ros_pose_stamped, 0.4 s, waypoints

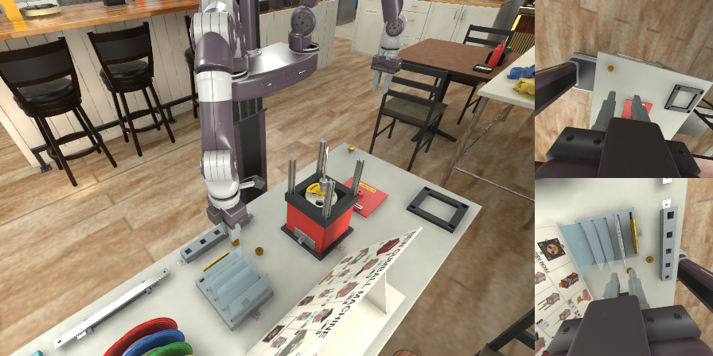R 425 -500 204, -3 3 -100, -100 2 3, 19. L 354 311 321, 0 0 -100, 100 5 0, 30. Base. Camera 835 -742 772, -57 52 -64, 69 73 -2
right_pose: {position: {x: 0.4249, y: -0.5004, z: 0.2043}, orientation: {x: 0.701, y: -0.713, z: -0.022, w: 0.001}}
right_gripper: {position: 0.0188}
left_pose: {position: {x: 0.3541, y: 0.3114, z: 0.3210}, orientation: {x: 0.691, y: 0.723, z: 0.002, w: 0.000}}
left_gripper: {position: 0.0300}
base: {forward: 0.0000, left: 0.0000, turn_left: 0.000}

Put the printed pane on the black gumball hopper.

right_pose: {position: {x: 0.4239, y: -0.5407, z: 0.1562}, orientation: {x: 0.701, y: -0.713, z: -0.021, w: 0.019}}
left_pose: {position: {x: 0.3540, y: 0.3112, z: 0.3210}, orientation: {x: 0.691, y: 0.723, z: 0.001, w: 0.000}}
base: {forward: 0.0001, left: -0.0001, turn_left: 0.000}
